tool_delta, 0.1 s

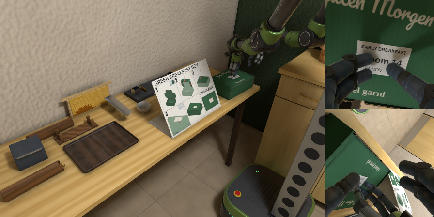R 593 625 1441, -34 64 -69, 27 -64 -72, 50, tips 0 -34 145, 12 33 147, -12 33 146. L 471 683 1417, 1 100 1, 67 -2 74, 17, tips 0 17 145, 12 -17 147, -12 -17 147. Base. Camera 794, 0 56 83, 100 0 0

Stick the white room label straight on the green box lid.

R500500500500500500500t500500500i500500500m500500500 L500501514505499502499i500501500m500500500 B500500500
